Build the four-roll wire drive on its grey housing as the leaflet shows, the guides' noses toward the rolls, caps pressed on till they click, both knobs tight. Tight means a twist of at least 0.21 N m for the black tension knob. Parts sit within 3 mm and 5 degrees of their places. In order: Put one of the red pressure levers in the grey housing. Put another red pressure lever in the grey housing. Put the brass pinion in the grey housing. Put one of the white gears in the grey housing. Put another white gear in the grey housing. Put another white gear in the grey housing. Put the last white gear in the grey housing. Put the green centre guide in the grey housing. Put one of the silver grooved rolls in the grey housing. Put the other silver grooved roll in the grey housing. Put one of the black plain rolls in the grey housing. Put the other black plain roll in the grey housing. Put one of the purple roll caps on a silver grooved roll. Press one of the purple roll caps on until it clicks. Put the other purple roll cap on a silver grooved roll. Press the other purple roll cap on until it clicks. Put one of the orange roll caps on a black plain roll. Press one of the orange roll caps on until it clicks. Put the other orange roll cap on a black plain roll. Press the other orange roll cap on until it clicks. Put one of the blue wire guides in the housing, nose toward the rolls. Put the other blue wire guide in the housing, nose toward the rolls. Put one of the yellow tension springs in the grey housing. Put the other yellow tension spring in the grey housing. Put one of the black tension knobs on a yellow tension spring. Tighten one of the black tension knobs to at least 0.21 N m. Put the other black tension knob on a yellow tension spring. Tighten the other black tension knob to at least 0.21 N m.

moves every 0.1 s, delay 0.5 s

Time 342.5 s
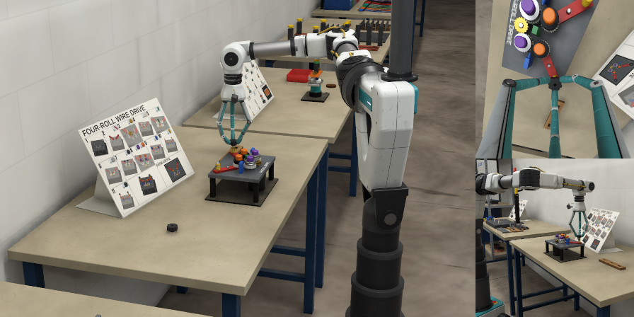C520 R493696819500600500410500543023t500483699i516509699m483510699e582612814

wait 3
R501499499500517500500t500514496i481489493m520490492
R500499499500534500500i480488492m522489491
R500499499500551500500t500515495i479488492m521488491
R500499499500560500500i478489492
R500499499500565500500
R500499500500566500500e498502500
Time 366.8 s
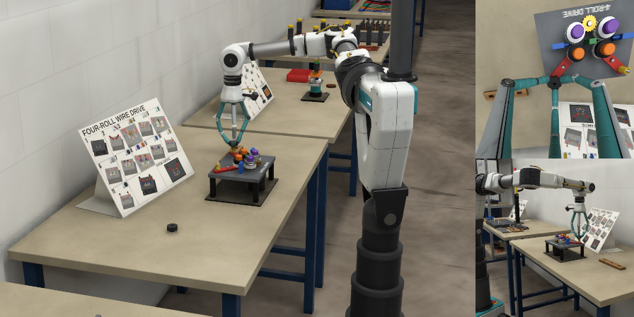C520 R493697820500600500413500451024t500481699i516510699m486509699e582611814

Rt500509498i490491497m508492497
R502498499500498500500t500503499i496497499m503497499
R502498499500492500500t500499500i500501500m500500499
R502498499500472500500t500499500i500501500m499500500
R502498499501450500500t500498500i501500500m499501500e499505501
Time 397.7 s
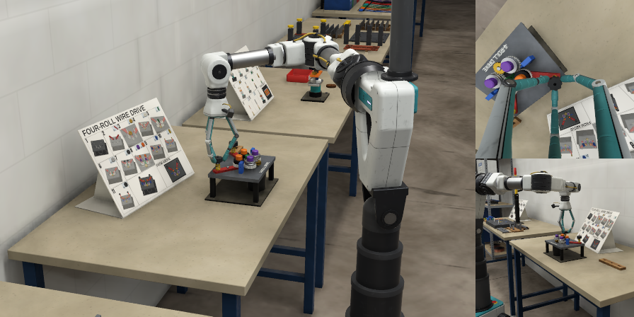C520 R481697779500600500400500495027t500481700i518511700m483510700e563617813

R501498499500570501500t500515495i483491493m517488493
R501498499500571501500t500517494i481489492m519487492
R501498499500571500500i480489492m521486491
R501498499500571500500
R501498499500570500500
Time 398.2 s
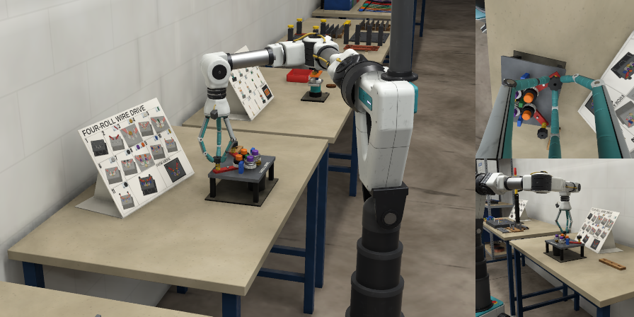C520 R481697779500600500424500565024t500482699i517510699m484510699e563617813

R501498499500570500500
R501498500500571500500
R501498500500571500500
R501498499500571500500
R501498499500570500500
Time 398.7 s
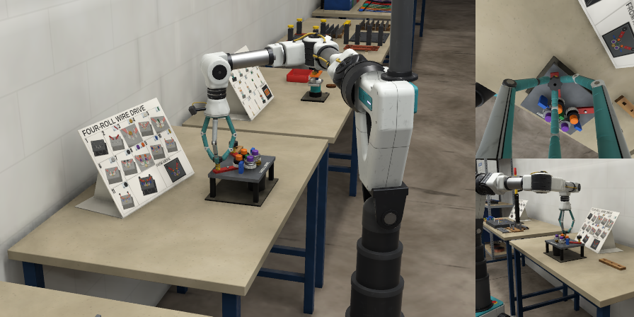C520 R481697779500600500523500597024t500482699i516510699m484510699e563617813

R502498499500570500500
R502498499500570500500
R502498499500571500500
R502498499500571500500
R501498499500571500500
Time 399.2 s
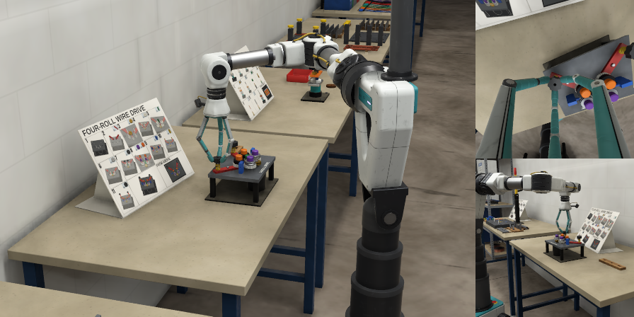C520 R481697779500600500597500523024t500482699i516510699m484509699e563617813

R501498499500570500500
R501498499500570500500
R501498499500570500500
R501498498500571500500
R501498498500571500500
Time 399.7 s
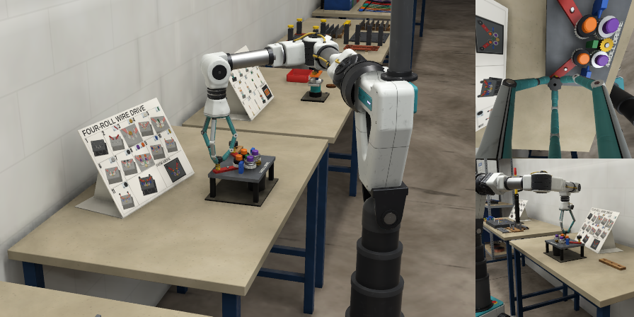C520 R481697779500600500565500424024t500482699i516510699m484509699e563616813

R501498498500567500500
R501498499499546500500
R501498499500523500500
hold
hold
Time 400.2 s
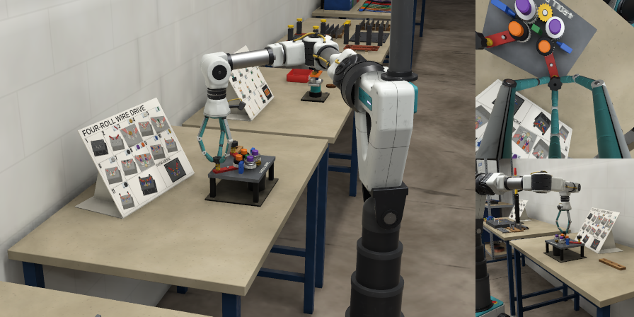C520 R481697779500600500462500408024t500482699i516510699m484509699e563617813

hold
R501498499500498500500t500512496i485491494m516489494
R501498498500492500500t500504499i495497498m505496498
R501498499500473500500t500499500i501500500m499500500
R501498499500453500500t500499500i501500500m499501500
